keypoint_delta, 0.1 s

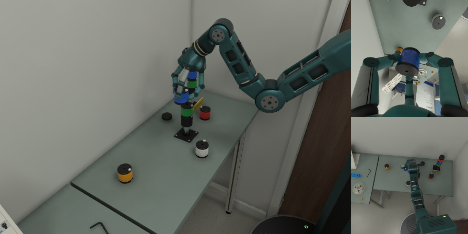R 20 453 804, -31 92 -25, 64 0 -77, 46, tips 0 -32 152, 27 16 152, -26 15 152. Camera 718, 0 56 83, 100 1 0

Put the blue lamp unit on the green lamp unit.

R506469549515501478505500509t500513496i484489493m514491495
